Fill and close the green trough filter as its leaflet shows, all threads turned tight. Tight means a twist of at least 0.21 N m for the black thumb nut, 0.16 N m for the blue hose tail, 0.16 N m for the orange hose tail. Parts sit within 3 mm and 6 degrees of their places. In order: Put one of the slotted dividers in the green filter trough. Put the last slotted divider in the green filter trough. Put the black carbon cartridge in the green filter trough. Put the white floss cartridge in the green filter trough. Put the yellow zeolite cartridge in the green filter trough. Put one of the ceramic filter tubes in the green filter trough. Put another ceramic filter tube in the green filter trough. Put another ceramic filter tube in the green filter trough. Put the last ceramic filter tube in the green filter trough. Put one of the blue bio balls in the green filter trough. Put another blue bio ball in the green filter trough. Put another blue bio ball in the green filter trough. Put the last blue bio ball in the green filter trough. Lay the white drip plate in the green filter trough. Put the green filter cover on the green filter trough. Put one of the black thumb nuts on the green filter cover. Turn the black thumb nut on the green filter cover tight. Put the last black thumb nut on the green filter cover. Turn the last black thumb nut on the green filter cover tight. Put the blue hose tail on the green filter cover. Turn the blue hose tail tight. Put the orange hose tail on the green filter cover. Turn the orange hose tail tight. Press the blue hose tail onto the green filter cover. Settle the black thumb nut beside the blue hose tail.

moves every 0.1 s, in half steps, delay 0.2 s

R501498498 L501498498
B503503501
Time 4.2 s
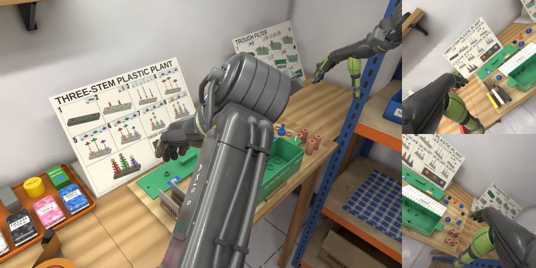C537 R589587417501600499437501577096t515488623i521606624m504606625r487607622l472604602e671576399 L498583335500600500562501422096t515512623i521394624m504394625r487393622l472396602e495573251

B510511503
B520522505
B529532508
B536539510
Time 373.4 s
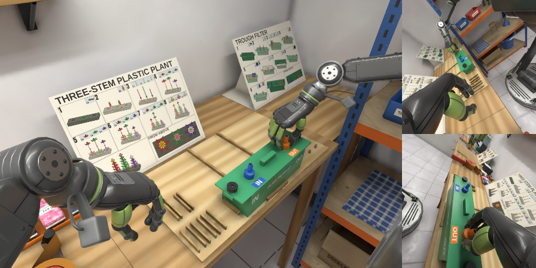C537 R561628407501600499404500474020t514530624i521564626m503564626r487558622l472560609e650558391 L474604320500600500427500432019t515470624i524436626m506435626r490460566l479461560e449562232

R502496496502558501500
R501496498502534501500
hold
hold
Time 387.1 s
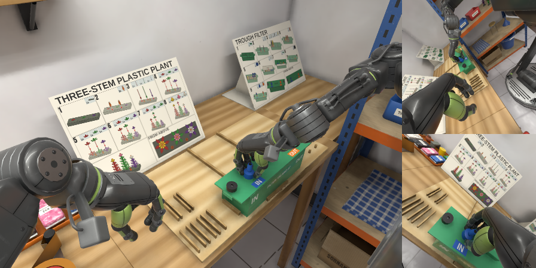C537 R530628377500600500424500565019t507530623i522562625m505565626r488558622l472560609e612565403 L474604320500600500427501432019t515470624i524436626m506435626r490460566l479461560e449562232

R503496499t500496500i500503500m500503500r500504500l500504500
Rt502494500i500507500m500507500r500509500l500508500
R503494499t506490500i499511500m500509499r500513500l500511501
Rt506494501i499510500m500506499r500512500l500511500
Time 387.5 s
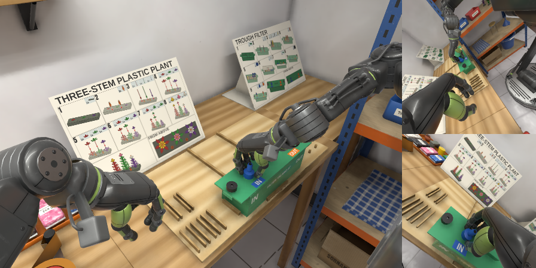C537 R530628377500600500425500566024t506527623i522565625m505567626r488561622l472563609e612565403 L474604320500600500427500432019t515470624i524436626m506435626r490460566l479461560e449562232

Rt506497501i499505500
hold
Ri500499500m500499500
Rt501501500
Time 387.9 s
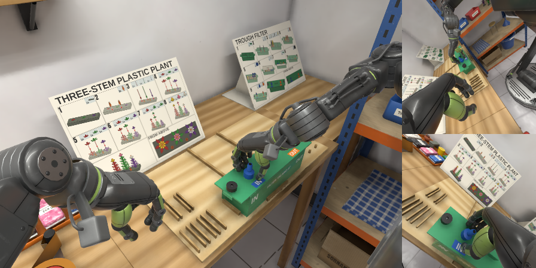C537 R530627377500600500425500566040t513520624i521575625m504574625r488574622l472575609e612565403 L474604320500600500427500432019t515470624i524436626m506435626r490460566l479461560e449562232

R501490498t501500500m500501500r500501500l500501500
R501464498
R498440495500496500500i500501500e502464501 Le499500502
R490436485500480500500t500499500e500460500 Le499502502
R476452473500462500500e496468500
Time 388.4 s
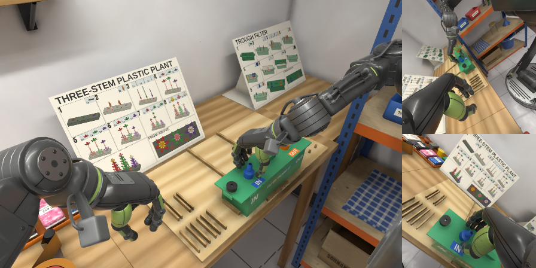C537 R530623377500600500425500566039t515520624i521574625m504575625r488575622l472576609e612564404 L474604320500600500427500432019t515470624i524436626m506435626r490460566l479461560e449562232

R461486459500438500500
R451516451500426500500
R459538458500436500500
R473540470499454502500
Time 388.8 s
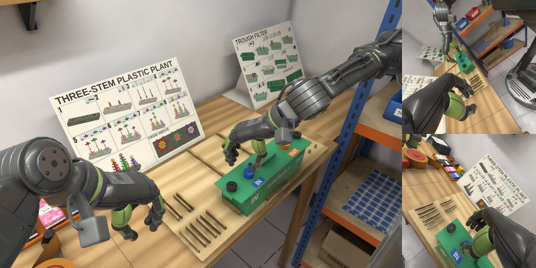C537 R523616370501600500407501536041t515519624i521575625m504575625r488575622l472576609e611557404 L474604320500600500427500432019t515470624i524436626m506435626r490460566l479461560e449562232

R490524485499478502500
R500508496
hold
hold
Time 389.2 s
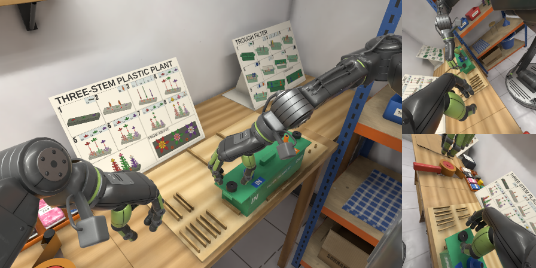C537 R518622365501600500400501509041t515519624i521575625m504575625r488575622l472576609e607561404 L474604320500600500427500432019t515470624i524436626m506435626r490460566l479461560e449562232

R503498499500500500500
hold
R502512501
R502530501
R503528499
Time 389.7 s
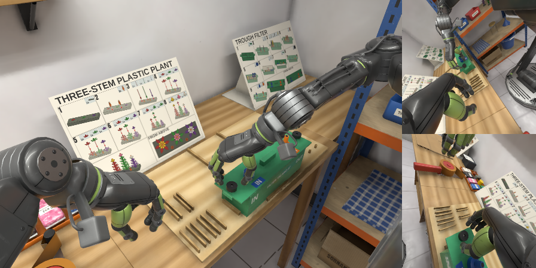C537 R518622365500600500400501510041t515519624i521575625m504575625r488575622l472576609e607561404 L474604320500600500427500432019t515470624i524436626m506435626r490460566l479461560e449562232

R503512499
hold
hold
Rt500508500i500492500m500492500r500492500l500491500
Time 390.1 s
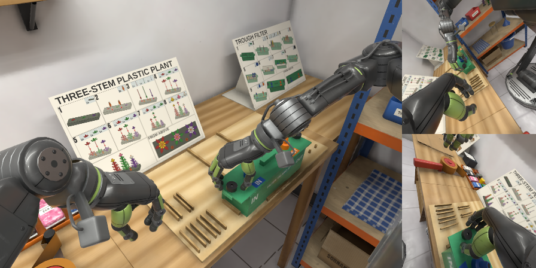C537 R518627365501600500400501510041t515519624i521575625m504575625r488575622l472576609e606564404 L474604320500600500427500432019t515470624i524436626m506435626r490460566l479461560e449562232

Rt500512500i500489500m500488500r500488500l500487500
R503498499500502500500t500512500i500489500m500488500r500488500l501487500
Rt500508500i500492500r500495500l501496500
Rt501505498i499499499m500501499r500498500
Rt502515495i499495498m500499498
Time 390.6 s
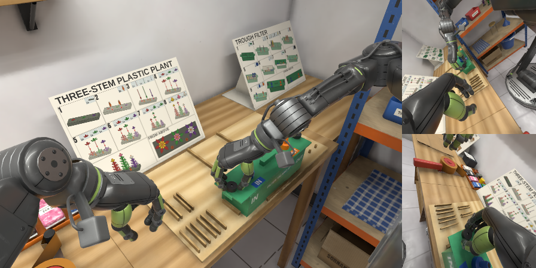C537 R518627365501600500401501510023t515528625i521565625m504565626r488564622l472565609e607564404 L474604320500600500427500432019t515470624i524436626m506435626r490460566l479461560e449562232

R501498498500502500500t503523491i499490496m500496497
R500498500500506500500t502522492
R500498500500528500500t502522492i500486496m500492498r500497500l500497500
R500500500502550501500e467516498
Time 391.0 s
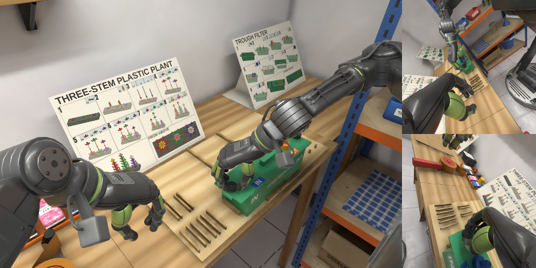C537 R518628365501600499401501512020t515531624i521565625m504565625r488562622l473565609e606564404 L474604320500600500427500432019t515470624i524436626m506435626r490460566l479461560e449562232

R500502500502562501500t502518494i499488497
R500502500500564500500t505519494
R502502501500564500500t508522492i498489496m500490496e438518489
R503502504500562500500t511522492
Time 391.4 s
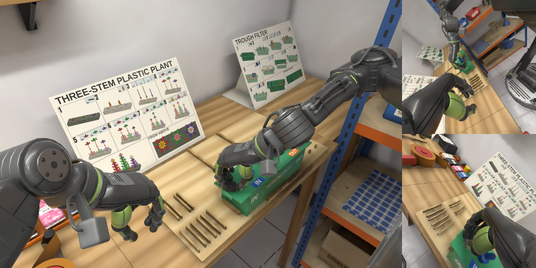C537 R518628365500600500411500546019t510531623i522563625m504566626r488560622l473562609e600567403 L474604320500600500427501432019t515470624i524436626m506435626r490460566l479461560e449563232

R504500505501540498500t514522492
R507500504501516498500t516522493i498491497
hold
Rt518522492m501489496
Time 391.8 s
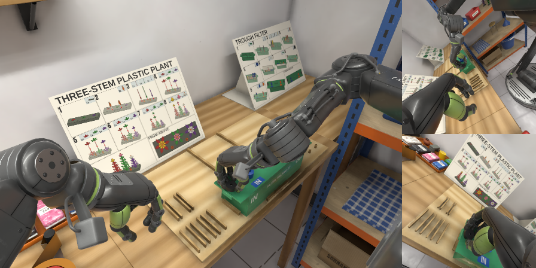C537 R517628364500600500431500573017t506532622i522561624m504566625r488560622l473562609e590571401 L473604320501600500427501432019t515470624i524436626m506435626r490460566l479461560e449563232

Rt513517495i499493498m500491497
R505500503t504506499i499497499m500497499
R504498502t499499500i500501500m500501500r500501500l500501500
R504496502t499497500i499503500m500503500r500504500l500504500
Rt501495500i500505500m500505500r500506500l500506500
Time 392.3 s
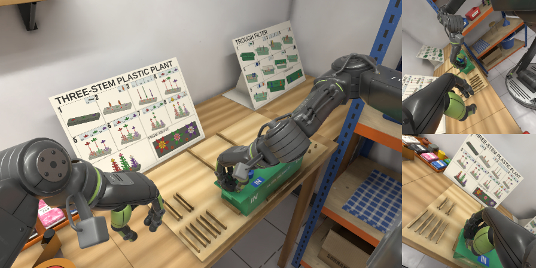C537 R517628364500600500432500573018t506532623i523561625m504567626r488560622l473562609e589571401 L474604320500600500427501432019t515470624i524436626m506435626r490460566l479461560e449562232

R505496503t506489501i500511501m500508500r500509500l500510500
Rt507491501i499512500m500504499r500510500l500510500
R503496499t507494501i498507500r500508500l500508500
Ri498501500m500498500
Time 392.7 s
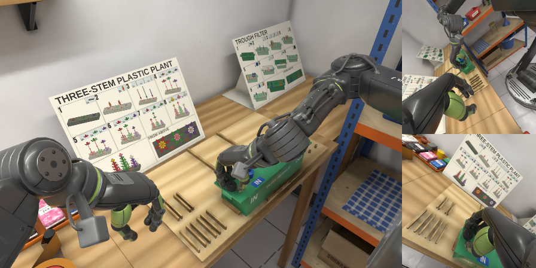C537 R517627365500600500432500574029t507526623i523567625m504573626r488566622l473568609e589571401 L474604320500600500427501432019t515470624i524436626m506435626r490460566l479461560e449562232

hold
Rt502500500
R503494499t501494500i500506500m500506500r500507500l500507500
R503474499t501491500i500509500m500509500r500509500l500509500
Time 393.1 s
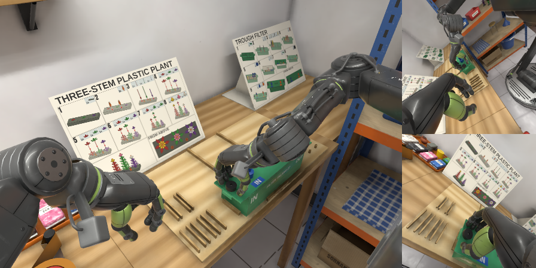C537 R517627365500600500432500574039t514520624i521574625m504573625r488573622l473576609e589571401 L474604320500600500427501432019t515470624i524436626m506435626r490460566l479461560e449563232

R502448501r500508500e500464504
R501424507 Le499496502
R498410517
R493408530
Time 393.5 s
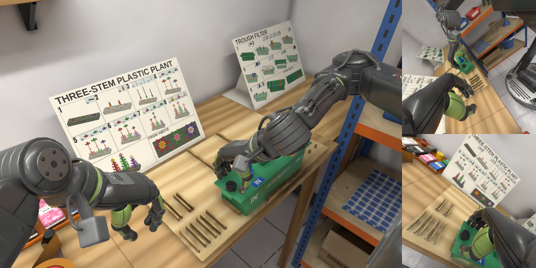C537 R517622365500600500432500574054t515513624i521581625m504581625r488581622l473584609e589567401 L474604320500600500427500432019t515470624i524436626m506435626r490460566l479461560e449563232

R489416542
R490428540
R492444532
R498468517
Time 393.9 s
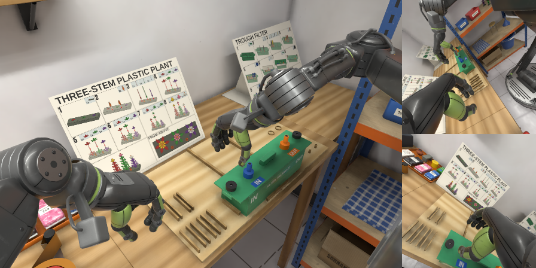C537 R515604371500600500432500574056t515511624i521582625m504582625r488583622l473585609e592557402 L474604320500600500427501432019t515470624i524436626m506435626r490460566l479461560e449562231

R502488505
hold
hold
hold
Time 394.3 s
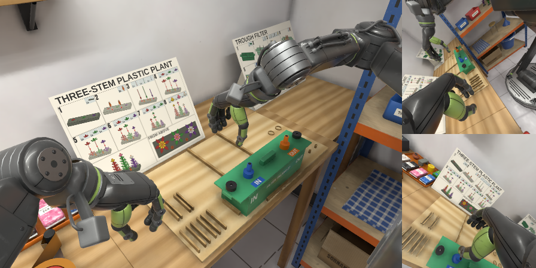C537 R514596375500600500432500574056t515511624i521582625m504582625r488583622l473585609e594553402 L474604320500600500427501432019t515470624i524436626m506435626r490460566l479461560e449562231

hold
hold
hold
hold
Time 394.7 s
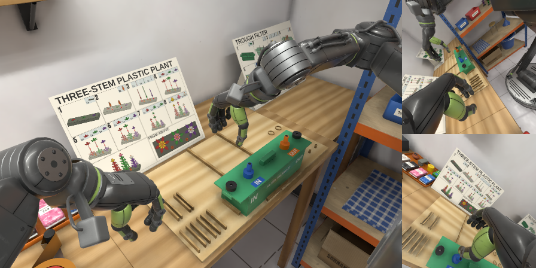C537 R514596375500600500432500574056t515511624i521582625m504582625r488583622l473585609e594553402 L474604320500600500427501432019t515470624i524436626m506435626r490460566l479461560e449562231

hold
hold
hold
hold
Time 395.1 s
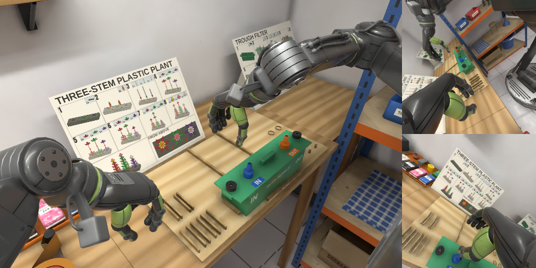C537 R514596375500600500432500574056t515511624i521582625m504582625r488583622l473585609e594553402 L474604320500600500427501432019t515470624i524436626m506435626r490460566l479461560e449562231

done
